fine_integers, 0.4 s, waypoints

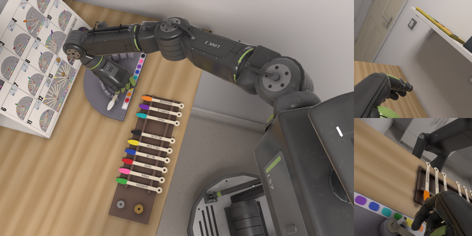R 402 -491 20, -1 -1 -100, -81 58 1, 5, tips 17 32 107, 19 60 107, 6 44 65, -10 42 58, -22 41 52. L 491 130 412, 70 -62 -35, -65 -76 3, 96, tips 15 12 123, 21 -106 124, 4 -106 125, -13 -107 122, -28 -104 102. Base. Camera 309 59 1035, -6 -37 -93, -98 18 -1
40201,-49113,1962,14259,-27846,3,492,1747,3199,10665,1880,5986,10715,629,4397,6529,-998,4178,5762,-2188,4052,5234,49146,12958,41191,21480,-7662,14756,9600,1503,1196,12309,2112,-10564,12424,399,-10618,12530,-1256,-10692,12154,-2815,-10436,10223,0,0,0

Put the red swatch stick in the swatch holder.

40193,-48962,4421,14262,-27849,0,499,1750,3238,10658,1857,6074,10710,630,4420,7159,-995,4093,6400,-2077,3897,5935,49166,12954,41183,21484,-7660,14748,9600,1502,1195,12310,2112,-10563,12425,399,-10616,12531,-1257,-10693,12153,-2815,-10435,10223,0,5,2
